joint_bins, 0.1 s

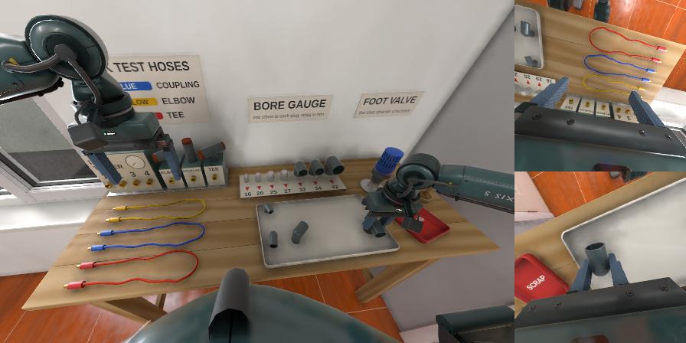R joints 93 83 -109 120 -98 76 -135, 349 -375 35, 0 0 -100, 13 99 0, 30. L joints 110 49 -88 113 -71 100 -114, 391 187 247, 0 0 -100, 0 100 0, 110. Torso joints 345. Base. Camera 113 -9 481, 75 -8 -66, -11 -99 0

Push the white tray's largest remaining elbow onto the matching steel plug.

130 128 130 129 131 132 128 40 128 128 128 128 128 128 128 255 128 128 128 128
